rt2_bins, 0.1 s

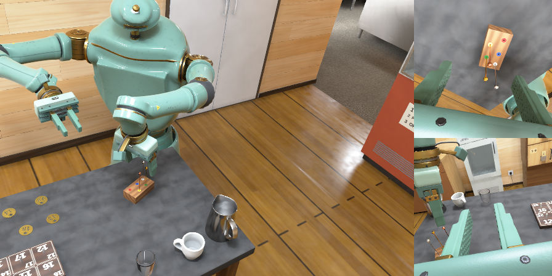R 660 2 231, 62 76 -18, 78 -63 0, 30. L 652 200 153, -18 6 -98, -35 -94 0, 78. Camera 1414 468 893, -79 -9 -61, -21 97 12

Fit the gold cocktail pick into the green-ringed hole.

0 128 128 128 128 128 128 186 128 130 132 128 127 128 73
